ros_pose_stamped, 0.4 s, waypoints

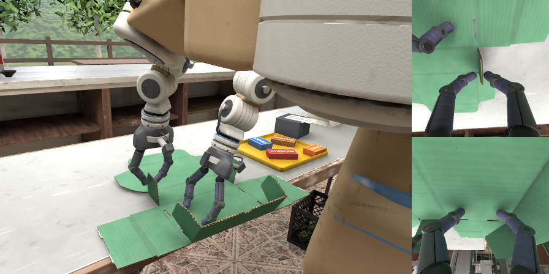R 420 58 819, 4 43 -90, -100 9 0, 60, tips 0 -38 146, 0 38 146. L 543 103 861, 19 -1 -98, 9 100 1, 13, tips 0 15 146, 0 -15 147. Base. Camera -18 402 1183, 73 -60 -32, -63 -78 4
right_pose: {position: {x: 0.4201, y: 0.0576, z: 0.8187}, orientation: {x: -0.659, y: 0.719, z: 0.150, w: 0.163}}
right_gripper: {position: 0.0598}
right_thumb: {thumb_x: 0.0000, thumb_y: -0.0380, thumb_z: 0.1461}
right_index: {index_x: 0.0000, index_y: 0.0384, index_z: 0.1462}
left_pose: {position: {x: 0.5427, y: 0.1027, z: 0.8606}, orientation: {x: 0.046, y: 0.995, z: -0.001, w: 0.094}}
left_gripper: {position: 0.0131}
left_thumb: {thumb_x: 0.0000, thumb_y: 0.0149, thumb_z: 0.1464}
left_index: {index_x: 0.0000, index_y: -0.0148, index_z: 0.1471}
base: {forward: 0.0000, left: 0.0000, turn_left: 0.000}

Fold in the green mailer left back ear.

right_pose: {position: {x: 0.4190, y: 0.0565, z: 0.8083}, orientation: {x: -0.660, y: 0.720, z: 0.146, w: 0.160}}
right_gripper: {position: 0.0611}
right_thumb: {thumb_x: 0.0000, thumb_y: -0.0399, thumb_z: 0.1468}
right_index: {index_x: 0.0000, index_y: 0.0376, index_z: 0.1478}
left_pose: {position: {x: 0.5447, y: 0.1040, z: 0.8603}, orientation: {x: 0.047, y: 0.995, z: 0.003, w: 0.091}}
left_gripper: {position: 0.0000}
left_thumb: {thumb_x: 0.0000, thumb_y: 0.0044, thumb_z: 0.1463}
left_index: {index_x: 0.0000, index_y: -0.0046, index_z: 0.1471}
base: {forward: -0.0002, left: 0.0001, turn_left: 0.000}
